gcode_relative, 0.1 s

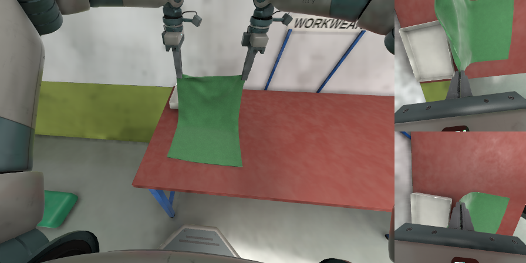R 722 -152 260, 9 0 -100, -100 1 -9, 3. L 723 138 258, 8 0 -100, -100 1 -8, 4. Base. Head 5 47. Camera 136 7 520, 68 6 -73, 8 -100 0

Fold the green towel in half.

T1 G91 G1 X0.0 Y0.0 Z0.0 A0.0 B0.0 C0.0 S3.4
T2 G91 G1 X0.0 Y0.0 Z0.0 A0.0 B0.0 C0.0 S3.6
